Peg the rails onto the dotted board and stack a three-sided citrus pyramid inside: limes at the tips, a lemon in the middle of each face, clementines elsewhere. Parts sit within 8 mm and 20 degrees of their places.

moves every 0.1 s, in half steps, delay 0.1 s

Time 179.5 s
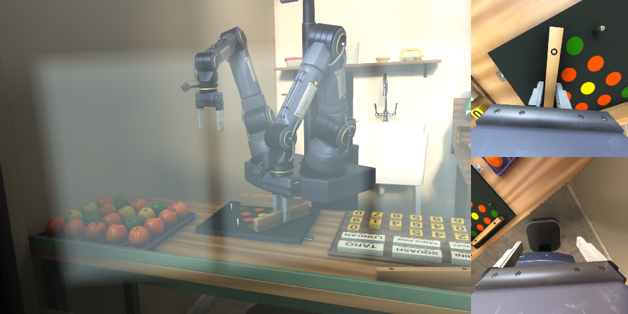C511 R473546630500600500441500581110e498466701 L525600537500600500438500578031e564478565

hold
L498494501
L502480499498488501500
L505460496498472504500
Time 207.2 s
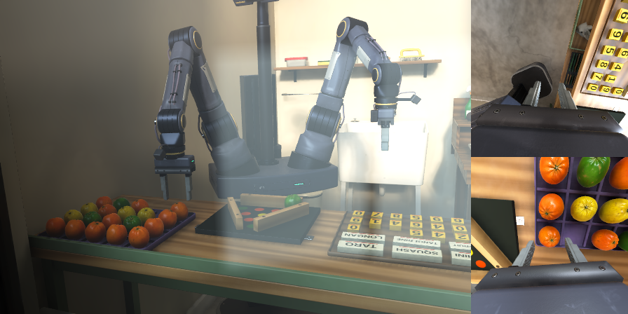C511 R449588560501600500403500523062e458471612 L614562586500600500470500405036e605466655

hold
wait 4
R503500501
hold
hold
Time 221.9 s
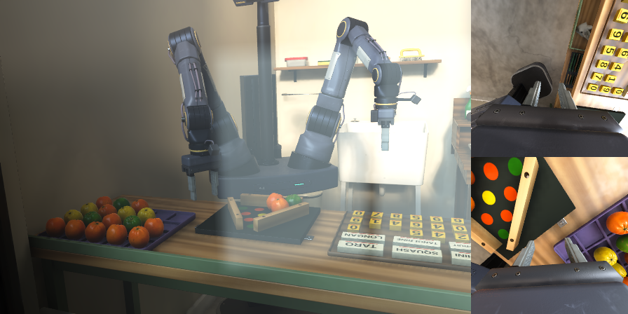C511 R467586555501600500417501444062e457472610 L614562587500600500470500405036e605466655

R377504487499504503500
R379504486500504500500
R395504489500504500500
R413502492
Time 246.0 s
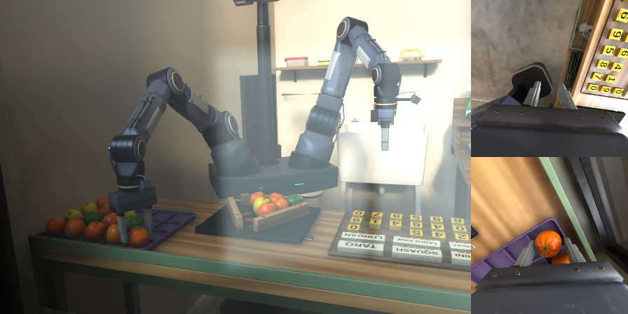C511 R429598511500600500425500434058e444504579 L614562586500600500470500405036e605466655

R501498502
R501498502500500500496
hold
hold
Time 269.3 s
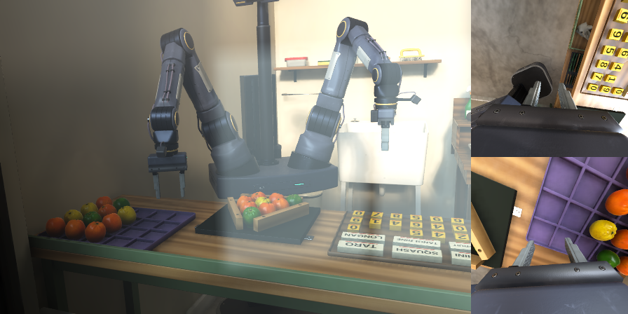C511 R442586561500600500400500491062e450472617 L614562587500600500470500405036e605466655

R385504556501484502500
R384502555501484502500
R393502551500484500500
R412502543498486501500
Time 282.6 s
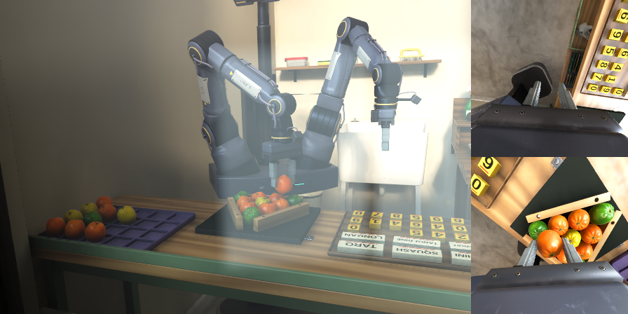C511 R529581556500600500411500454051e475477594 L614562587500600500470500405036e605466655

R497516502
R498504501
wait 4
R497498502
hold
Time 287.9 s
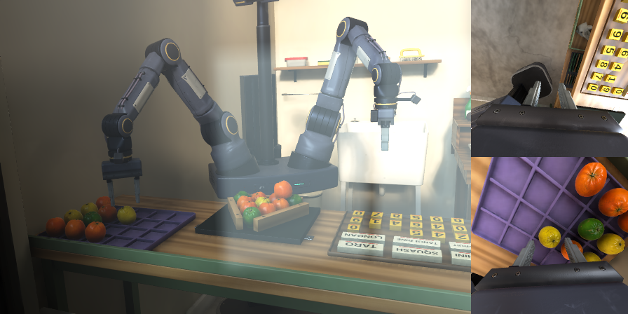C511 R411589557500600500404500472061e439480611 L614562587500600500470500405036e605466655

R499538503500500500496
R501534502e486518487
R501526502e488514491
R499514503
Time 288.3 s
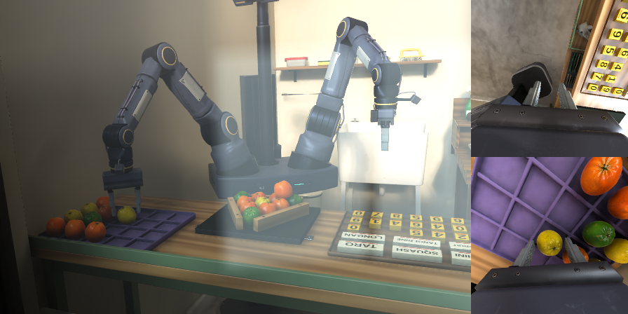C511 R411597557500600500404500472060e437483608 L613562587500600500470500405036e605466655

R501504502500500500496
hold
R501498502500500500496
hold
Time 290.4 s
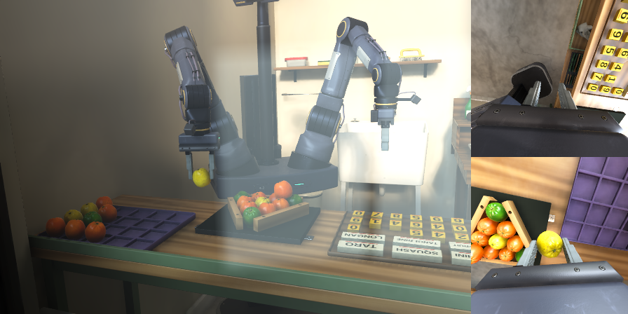C511 R473570552499600500401499513051e454471617 L614562587500600500470500405036e605466655

R625490489499522498500
R623494490499520498500
R618506493500520500500
R609516493500520500500e550516446
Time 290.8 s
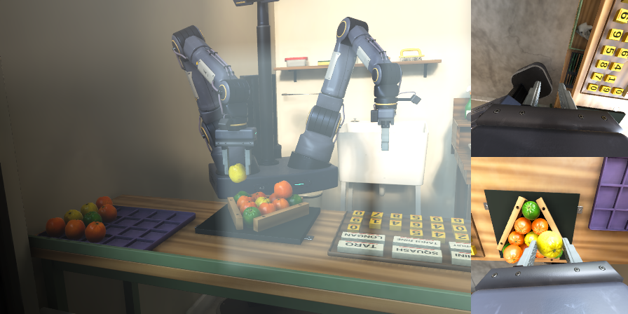C511 R499568549500600500404500527051e462472608 L614562587500600500470500405036e605466655

R584534494499514498500
R553548495499508498500
R525554500
R508546502
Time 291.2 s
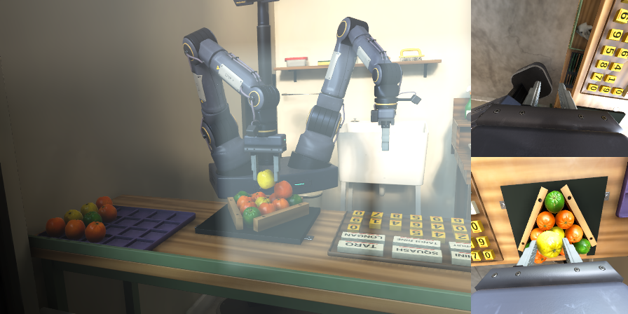C511 R517574548500600500407500537051e472475598 L614562586500600500470500405036e605466655

R499536503
R498528501
R498516501
hold
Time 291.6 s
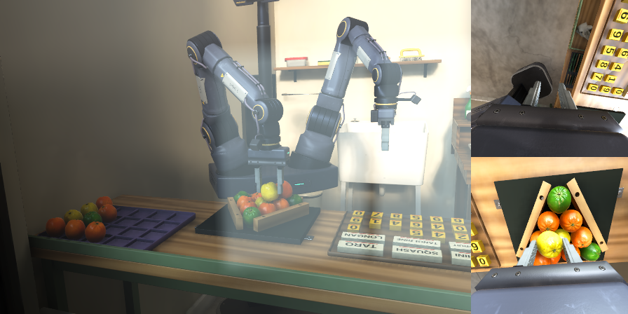C511 R518583548500600500407500538051e474478594 L614562587500600500470500405036e605466655

hold
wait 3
R497500502
hold
hold
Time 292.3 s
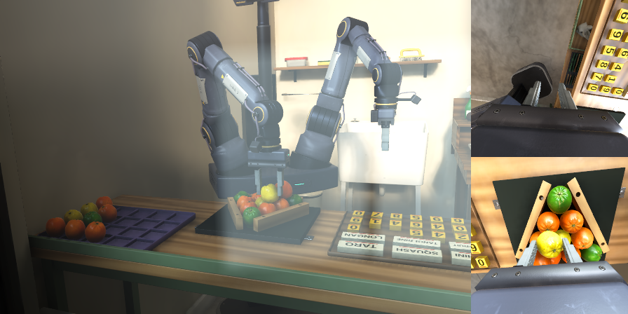C511 R518584548500600500407500537051e475478593 L614562587500600500470500405036e605466655

hold
R499498503500500500511
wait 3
R498498501
hold
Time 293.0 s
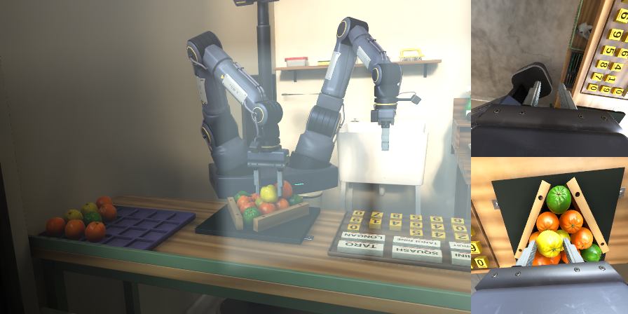C511 R518584548500600500407500538062e474478593 L614562587500600500470500405036e605466655

R498488501
R499470503
R482452505500502500500
R449442511500508500500
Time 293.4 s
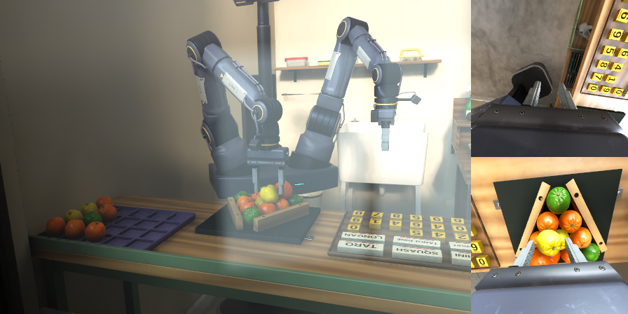C511 R518581548500600500407500538062e474477595 L614562586500600500470500405036e605466655

R412452515500512500500
R385476520500514500500
R372494522500516500500
R368502522500518500500
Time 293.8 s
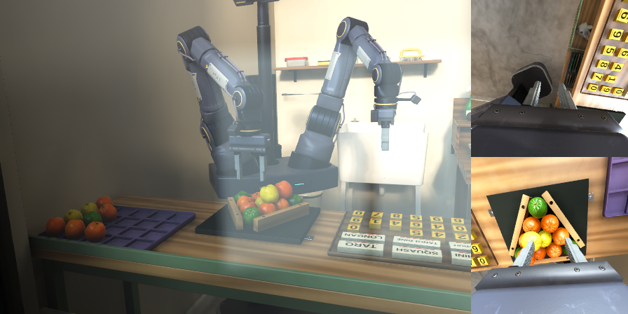C511 R502572550500600500410500544062e464472606 L614562587500600500470500405036e605466655

R366506523500518500500
R370510523500516500500
R369512524500518500500
R369516524501518502500
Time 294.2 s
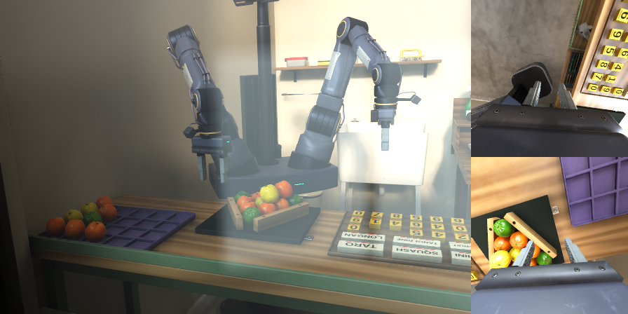C511 R475574555500600500416501555062e455470617 L614562587500600500470500405036e605466655

R370516523501518502500
R369518521501516502500
R368518522500518500500
R369520524500518500500
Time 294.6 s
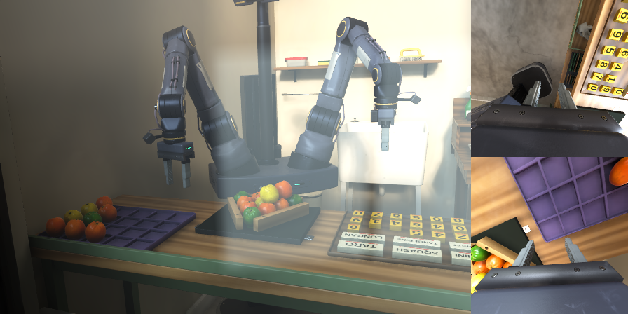C511 R448577559500600500424500565062e451470621 L614562587500600500470500405036e605466655

R372518522498516501500
R370518523499516503500
R372516522499518503500
R370518523501518502500
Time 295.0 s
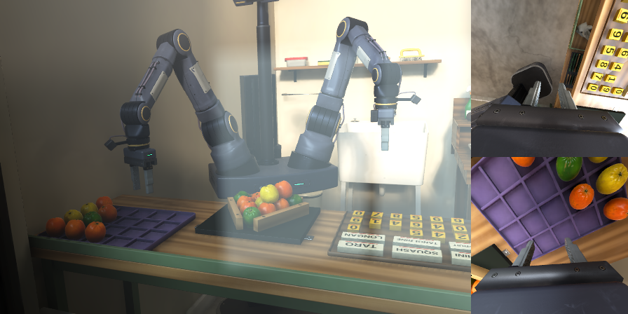C511 R420581564500600500433500574062e447473618 L614562587500600500470500405036e605466655

R370518523500516500500
R373518524500516500500
R390514521498516501500
R409512517499512503500e457536485
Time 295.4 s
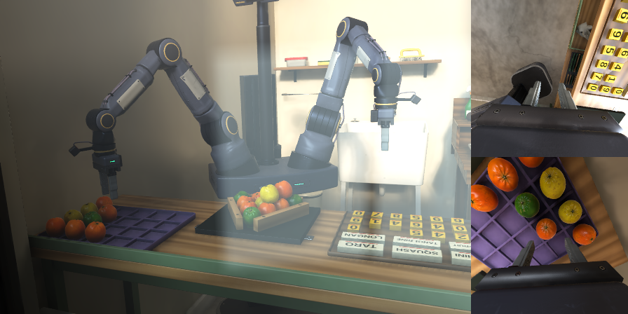C511 R394585568501600500442500582062e439480611 L613562586500600500470500405036e605466655

R435508512499508503500
R464504509500506500500
R484500504
hold
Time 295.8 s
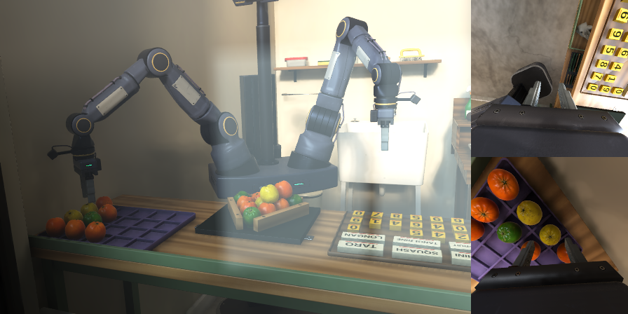C511 R379588570500600500448500585062e432486609 L613562587500600500470500405036e605466655

hold
hold
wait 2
R504498502
hold
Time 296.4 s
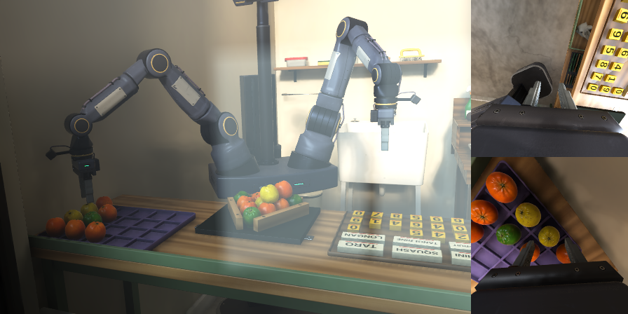C511 R378588571500600500448500586062e432486609 L613562586500600500470500405036e605466655

hold
hold
R501510502
R501522502
R504534502
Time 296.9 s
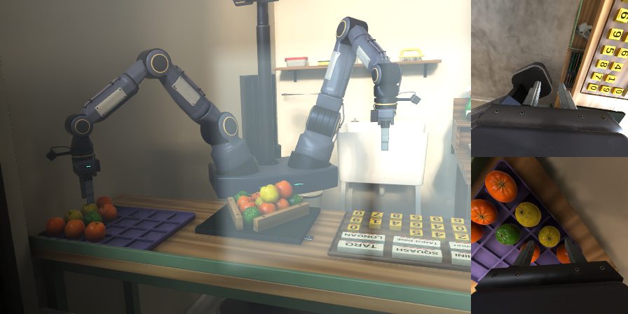C511 R379589571500600500448500586062e432486609 L613562586500600500470500405036e605466655

R504538502500500500496
R502536503
R501526502
R501512502
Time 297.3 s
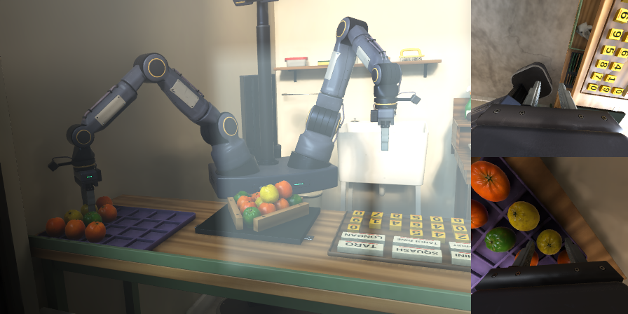C511 R379597571500600500448500586059e429490606 L613562586500600500470500405036e605466655

R501502502498500501496
hold
R501498502500500500496
hold
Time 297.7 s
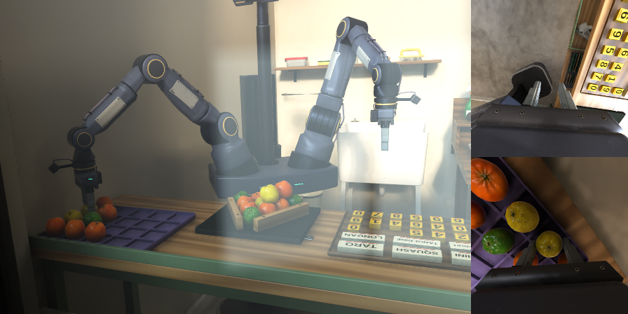C511 R379598571500600500448500586054e429490606 L613562587500600500470500405036e605466655

R501498502500500500496
R502494503
R502484503500500500496
R503468501501498502500
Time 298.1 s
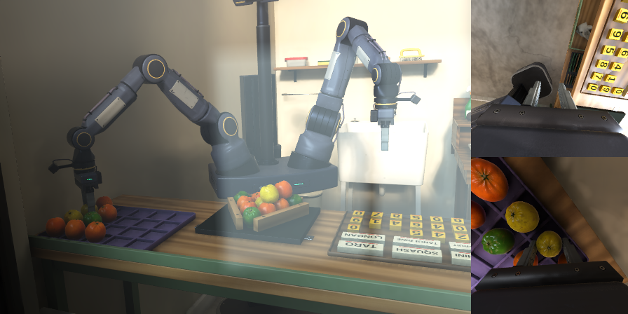C511 R379598571500600500448500586052e429490606 L613562586500600500470500405036e605466655

R509444500499486503500
R523426501498472501500
R557424500500462500500
R594434495502456499500
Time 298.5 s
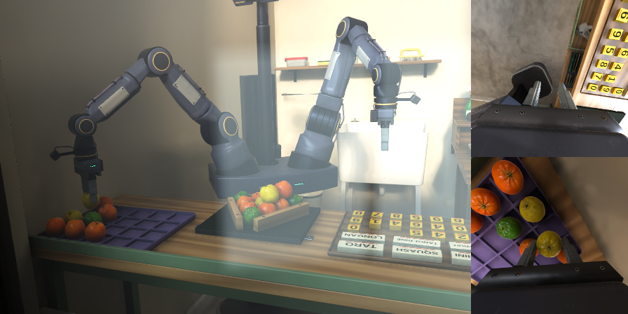C511 R382586570499600499438500578051e433485610 L613562586500600500470500405036e605466655

R618456493502454499500
R628470494499456498500
R629480496499458498500
R628480494500460500500
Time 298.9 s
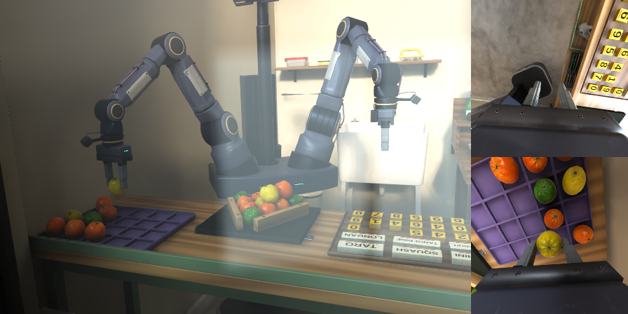C511 R406578569500600500416500555051e443475619 L614562586500600500470500405036e605466655

R630480493502458499500
R630480493502458499500
R630480493499458498500
R628480494499460498500
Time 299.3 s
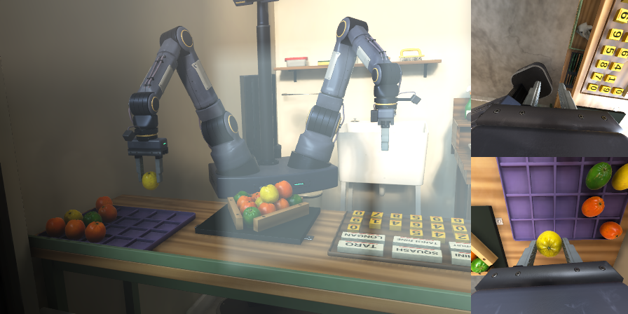C511 R432574567499600500404499527051e449470627 L614562586500600500470500405036e605466655

R628480494500460500500
R627482492500460500500
R627482492501458497500
R630484493501458497500
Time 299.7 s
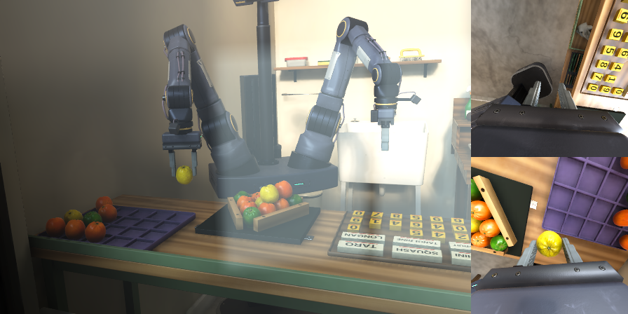C511 R459571565499600500400499499051e451468630 L614562586500600500470500405036e605466655

R630486493500458500500
R630488493500458500500
R627492492499460498500
R628496494501458497500
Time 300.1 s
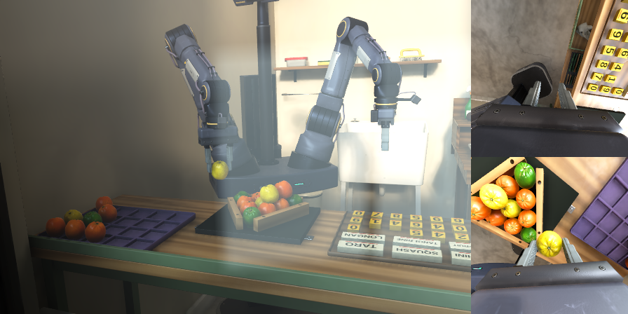C511 R486568563499600500405499469051e453469624 L614562586500600500470500405036e605466655

R623504494499460498500
R614514495500462500500e535520425
R588534496500472500500
R558548497499482498500
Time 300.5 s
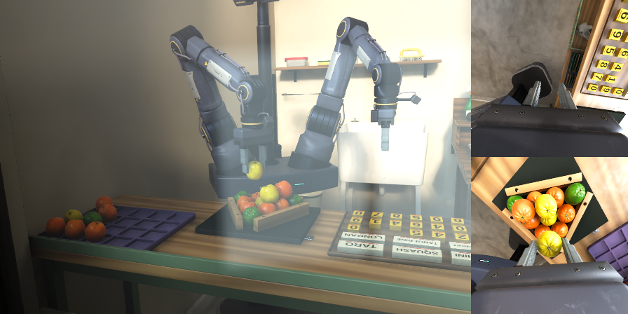C511 R511570562499600500418499443051e460472610 L614562587500600500470500405036e605466655

R530552499499492498500
R510548501
R499538503
R497530502
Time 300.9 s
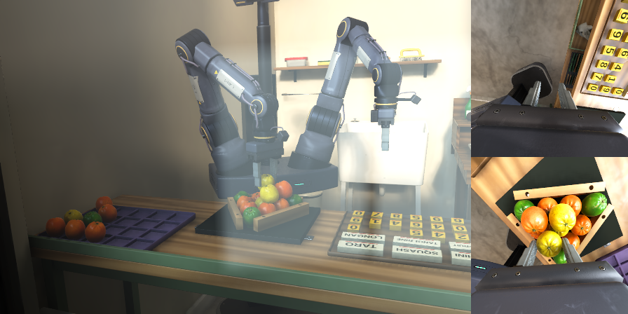C511 R516581561499600500421499439051e465476599 L614562587500600500470500405036e605466655

R497516502
hold
hold
hold
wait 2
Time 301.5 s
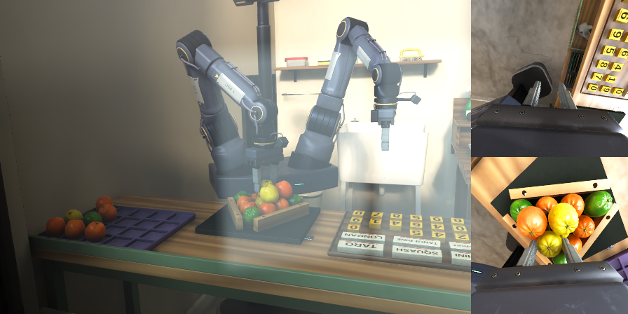C511 R516584561500600500421500439051e466477597 L614562587500600500470500405036e605466655

R498498501
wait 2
R498500501
hold
R499500503500498500510
R499498503
hold
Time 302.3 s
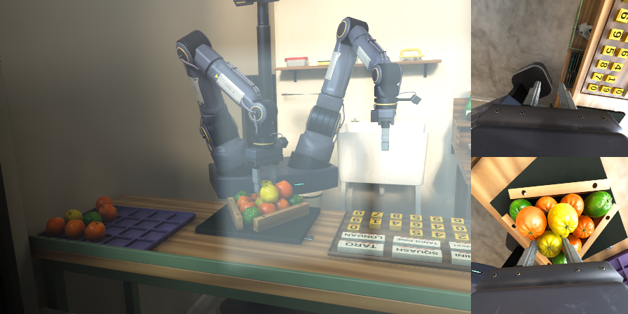C511 R516584561500600500421500438051e466477597 L614562587500600500470500405036e605466655

hold
hold
hold
R498496501
R498478501
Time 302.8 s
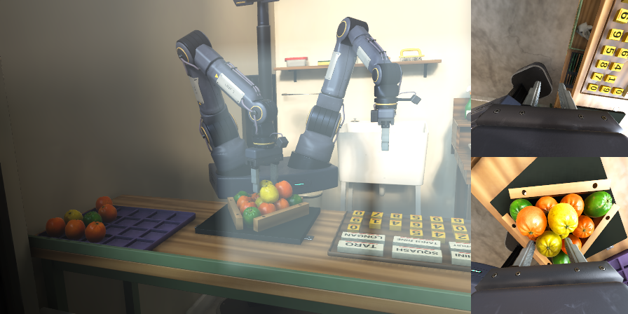C511 R516584561500600500421500438061e466477597 L614562587500600500470500405036e605466655

R494458501500504500500
R463446500499516498500
R427446500500530500500
R392464497500540500500
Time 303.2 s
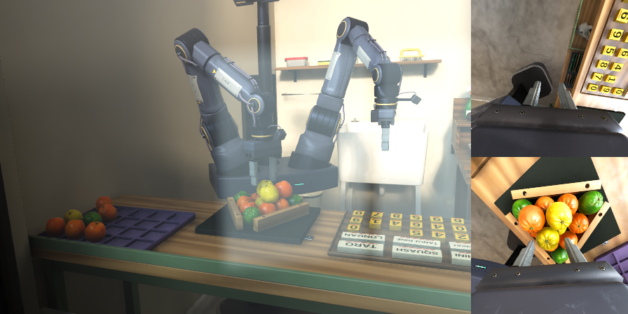C511 R513577561500600500419500442061e463474603 L614562587500600500470500405036e605466655

R375486495500546500500
R364500495500552500500
R366504496500552500500
R364508495500552500500
